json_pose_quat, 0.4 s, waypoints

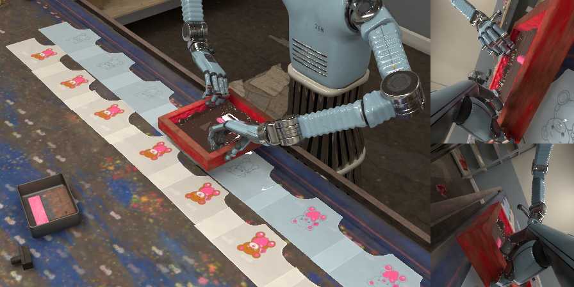R 386 -143 74, 46 9 -88, 2 99 11, 18, tips 16 71 128, 25 104 127, 6 105 128, -11 107 122, -27 103 106. L 513 86 71, 50 -11 -86, 2 99 -11, 18, tips 16 -70 128, 24 -105 127, 6 -105 127, -11 -106 122, -28 -102 106. Camera 1348 1128 1139, -48 -63 -61, -79 62 -1
{"right": {"position": [0.386, -0.143, 0.074], "rotation": [0.237, 0.022, 0.970, 0.052], "gripper": 0.018, "thumb": [0.016, 0.071, 0.128], "index": [0.025, 0.104, 0.127], "middle": [0.006, 0.105, 0.128], "ring": [-0.011, 0.107, 0.122], "little": [-0.027, 0.103, 0.106]}, "left": {"position": [0.513, 0.086, 0.071], "rotation": [0.258, -0.004, 0.965, -0.056], "gripper": 0.018, "thumb": [0.016, -0.070, 0.128], "index": [0.024, -0.105, 0.127], "middle": [0.006, -0.105, 0.127], "ring": [-0.011, -0.106, 0.122], "little": [-0.028, -0.102, 0.106]}}

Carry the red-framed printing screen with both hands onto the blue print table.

{"right": {"position": [0.387, -0.227, 0.072], "rotation": [0.235, 0.016, 0.971, 0.052], "gripper": 0.003, "thumb": [0.018, 0.090, 0.122], "index": [0.023, 0.090, 0.123], "middle": [0.007, 0.097, 0.125], "ring": [-0.011, 0.104, 0.122], "little": [-0.027, 0.102, 0.106]}, "left": {"position": [0.513, 0.007, 0.072], "rotation": [0.262, -0.010, 0.964, -0.052], "gripper": 0.003, "thumb": [0.017, -0.091, 0.121], "index": [0.023, -0.089, 0.123], "middle": [0.006, -0.097, 0.125], "ring": [-0.011, -0.104, 0.121]}}
